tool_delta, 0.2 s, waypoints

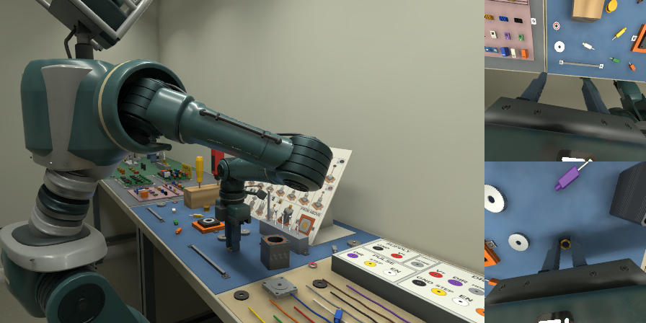R -23 366 840, 1 100 1, 54 0 -84, 21. L -336 185 1207, 1 100 0, 42 0 -91, 69. Base. Camera 386, 0 16 99, 100 -1 0

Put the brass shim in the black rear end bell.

R500499489500500500498 L502490507500500500477
